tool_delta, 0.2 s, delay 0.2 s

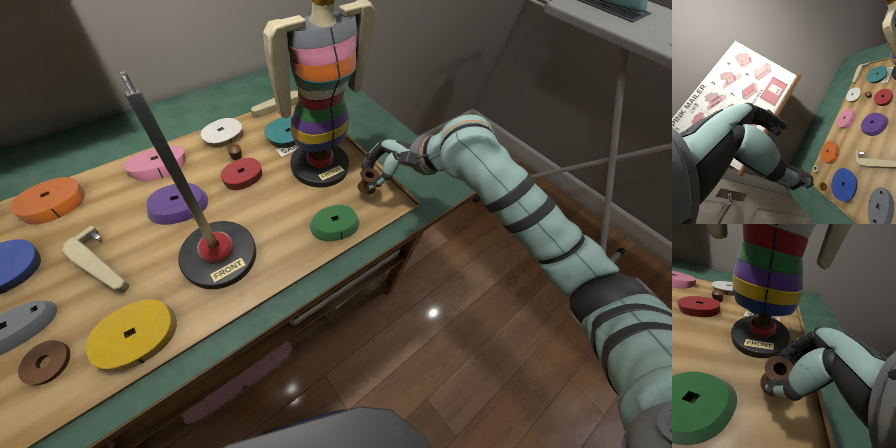R 90 443 417, -49 86 -12, -24 0 97, 22, tips 13 19 105, 18 54 105, 3 54 105. L -431 45 134, -3 98 17, 15 18 -97, 69, tips 12 2 104, 18 -80 106, 3 -80 106. Base. Head -14 43. Camera 508, 5 82 56, 100 -6 0

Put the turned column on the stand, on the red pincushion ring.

R578489442504500494485t500512497i500492498m500497499 L500500500500500500501t500501500i500500500m500499500 B500500500
